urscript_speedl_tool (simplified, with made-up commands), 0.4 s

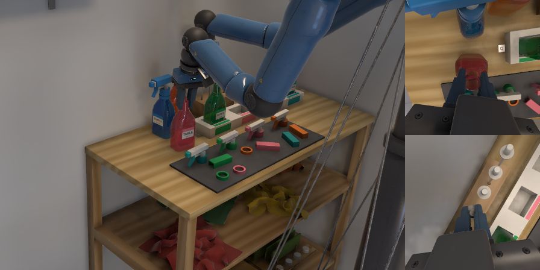R 52 652 1813, 4 90 44, 100 0 -9, 11. L -7 673 1550, -9 98 17, 89 0 46, 25. Base. Camera 828, 3 45 89, 100 -7 0

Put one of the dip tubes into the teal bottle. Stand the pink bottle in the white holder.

right: speedl(in_tool([0.032, 0.001, -0.065, 0.00, 0.00, 0.00]), a=5)
right: rq_move(233)
left: speedl(in_tool([0.000, 0.002, -0.003, 0.00, -0.01, 0.00]), a=5)
left: rq_move(201)
set_base([0.000, 0.000, 0.000])
